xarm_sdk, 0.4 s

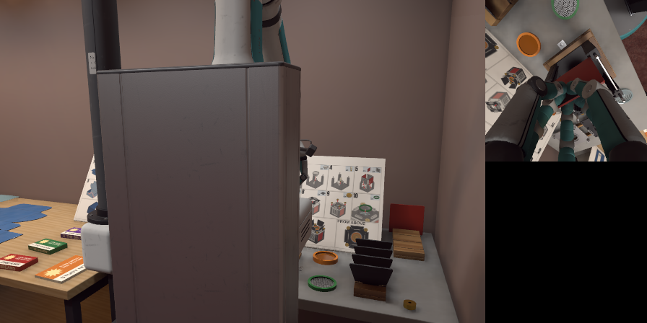R 389 1 1016, 2 -3 -100, 1 100 -3, 11, tips 0 -11 145, 10 -3 147, 8 13 147, -7 13 147, -8 -2 149. Base. Camera -557 -240 1262, 92 36 -17, 36 -93 -1
arm.set_servo_cartesian([388.7, 1.4, 1015.6, -178.4, 1.3, 179.4])
arm.set_gripper_position(61)
arm.move_thumb(0.0, -11.0, 145.1)
arm.move_index(9.8, -2.6, 146.7)
arm.move_middle(8.2, 12.8, 146.8)
arm.move_ring(-7.4, 13.0, 146.8)
arm.move_little(-8.3, -1.8, 149.1)
base.move(0.0, 0.0, 0.0)

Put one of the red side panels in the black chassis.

arm.set_servo_cartesian([388.8, 1.0, 1005.2, -178.2, 1.1, 179.1])
arm.set_gripper_position(0)
arm.move_thumb(0.0, -8.6, 143.8)
arm.move_index(6.5, 0.4, 144.4)
arm.move_middle(6.0, 7.8, 144.2)
arm.move_ring(-5.9, 7.9, 144.3)
arm.move_little(-3.3, 3.2, 145.8)
